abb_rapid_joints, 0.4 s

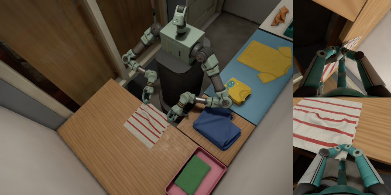R joints 53 29 -99 122 19 -93 -125, 477 -26 799, 78 28 -56, 2 -91 -42, 0, tips 0 -6 148, 6 2 149, -10 6 148. L joints 20 53 -59 129 11 -77 -24, 471 241 798, 83 -6 -56, 33 85 41, 0, tips 0 4 148, 10 -7 147, -5 -4 148. Torso joints 355. Base. Camera 808 612 2204, -23 -42 -88, -68 72 -16
T_ROB_R: MoveAbsJ [53.0,29.1,-99.5,122.0,19.3,-92.7,-125.0], vmax, fine, tool0;
T_ROB_R: g_MoveTo 0.0;
T_ROB_R: Set_thumb [0.0,-5.5,147.6];
T_ROB_R: Set_index [5.6,2.0,149.0];
T_ROB_R: Set_middle [-9.6,5.7,148.2];
T_ROB_L: MoveAbsJ [19.6,53.4,-59.1,128.7,11.4,-76.9,-24.4], vmax, fine, tool0;
T_ROB_L: g_MoveTo 0.0;
T_ROB_L: Set_thumb [0.0,3.9,147.6];
T_ROB_L: Set_index [9.7,-6.9,147.3];
T_ROB_L: Set_middle [-5.3,-4.4,148.1];
Set_torso [354.8];
Set_base [0.0,0.0,0.0];

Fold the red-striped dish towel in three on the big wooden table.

T_ROB_R: MoveAbsJ [56.3,29.5,-97.1,124.3,28.1,-94.0,-126.5], vmax, fine, tool0;
T_ROB_R: g_MoveTo 46.2;
T_ROB_R: Set_thumb [0.0,24.2,126.7];
T_ROB_R: Set_index [-32.7,-19.1,112.2];
T_ROB_R: Set_middle [27.3,-15.4,115.2];
T_ROB_L: MoveAbsJ [24.0,54.2,-57.9,131.1,22.9,-81.8,-26.3], vmax, fine, tool0;
T_ROB_L: g_MoveTo 43.1;
T_ROB_L: Set_thumb [0.0,-25.9,125.3];
T_ROB_L: Set_index [-25.0,15.0,116.1];
T_ROB_L: Set_middle [29.2,16.9,114.0];
Set_base [0.1,0.0,0.0];
